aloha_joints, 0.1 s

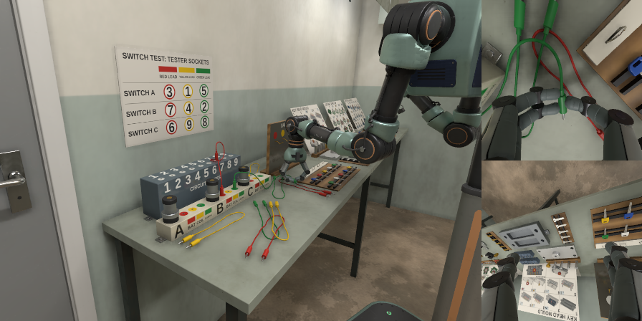R joints -3 11 138 1 -110 -92, 428 -294 223, 42 -15 -89, -6 98 -19, 126, tips 0 -75 146, 12 74 147, -12 74 147. L joints 7 -4 93 -5 -99 60, 455 211 24, 0 0 -100, -50 -87 0, 5, tips 0 13 129, 12 -10 130, -12 -9 130. Torso joints 822. Base. Camera -305 993 420, 79 -54 -28, -56 -83 1
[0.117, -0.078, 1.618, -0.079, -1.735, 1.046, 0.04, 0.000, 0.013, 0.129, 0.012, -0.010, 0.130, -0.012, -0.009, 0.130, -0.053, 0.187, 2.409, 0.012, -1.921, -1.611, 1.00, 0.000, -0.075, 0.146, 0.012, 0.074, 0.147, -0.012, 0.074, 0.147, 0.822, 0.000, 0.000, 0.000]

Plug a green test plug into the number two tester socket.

[0.122, -0.079, 1.622, -0.080, -1.745, 1.045, 0.00, 0.000, 0.008, 0.126, 0.012, -0.007, 0.129, -0.012, -0.007, 0.129, -0.052, 0.187, 2.408, 0.012, -1.921, -1.611, 1.00, 0.000, -0.075, 0.146, 0.012, 0.074, 0.147, -0.012, 0.074, 0.147, 0.822, 0.000, 0.000, 0.000]
